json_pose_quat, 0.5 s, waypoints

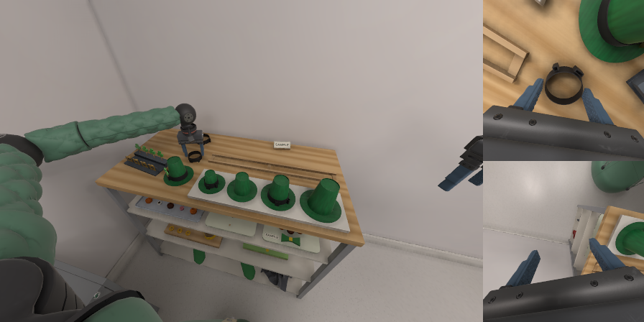R 551 -454 216, 0 0 -100, -42 91 0, 89. L 715 413 29, 0 1 -100, -36 93 1, 71. Base. Head 14 39. Camera 142 21 521, 74 19 -64, 25 -97 0
{"right": {"position": [0.551, -0.454, 0.216], "rotation": [0.001, 0.216, -0.976, 0.000], "gripper": 0.089}, "left": {"position": [0.715, 0.413, 0.029], "rotation": [0.000, -0.181, 0.984, 0.003], "gripper": 0.071}, "base": [0.000, 0.000, 0.000], "head": [0.249, 0.687]}

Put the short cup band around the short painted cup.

{"left": {"position": [0.715, 0.414, 0.030], "rotation": [0.000, -0.181, 0.984, 0.004], "gripper": 0.065}, "head": [0.251, 0.688]}
